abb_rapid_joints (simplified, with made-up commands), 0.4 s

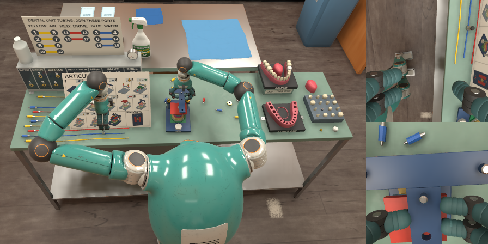R joints 98 35 -61 81 -93 101 -17, 512 -35 137, 0 0 -100, -13 -99 0, 25, tips 0 -23 130, 12 19 131, -12 19 130. L joints 99 106 -45 124 -52 110 45, 287 334 310, 0 0 -100, 99 -13 0, 53, tips 0 36 145, 12 -34 147, -12 -35 147. Torso joints 462. Base. Camera -533 209 1387, 57 -15 -81, -17 -98 6
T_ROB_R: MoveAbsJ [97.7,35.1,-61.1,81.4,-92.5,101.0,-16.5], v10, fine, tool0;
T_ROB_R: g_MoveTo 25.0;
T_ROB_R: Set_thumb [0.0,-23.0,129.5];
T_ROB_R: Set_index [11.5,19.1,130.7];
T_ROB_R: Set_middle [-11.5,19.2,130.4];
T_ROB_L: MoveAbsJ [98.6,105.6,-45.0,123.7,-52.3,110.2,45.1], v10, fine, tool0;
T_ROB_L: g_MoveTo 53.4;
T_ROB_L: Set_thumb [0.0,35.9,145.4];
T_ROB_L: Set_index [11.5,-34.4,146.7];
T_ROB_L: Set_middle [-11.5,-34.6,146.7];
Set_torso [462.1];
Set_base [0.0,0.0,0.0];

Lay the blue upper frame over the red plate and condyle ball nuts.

T_ROB_R: MoveAbsJ [96.5,33.8,-62.2,85.1,-94.7,99.1,-12.3], v80, fine, tool0;
T_ROB_R: g_MoveTo 9.6;
T_ROB_R: Set_thumb [0.0,-15.8,126.4];
T_ROB_R: Set_index [11.5,12.7,127.7];
T_ROB_R: Set_middle [-11.5,12.7,127.5];
T_ROB_L: MoveAbsJ [98.7,105.5,-45.0,123.7,-52.3,110.2,45.2], v10, fine, tool0;
T_ROB_L: Set_thumb [0.0,36.2,145.4];
T_ROB_L: Set_index [11.5,-34.7,146.7];
T_ROB_L: Set_middle [-11.5,-34.6,146.9];
Set_base [0.2,0.2,0.0];
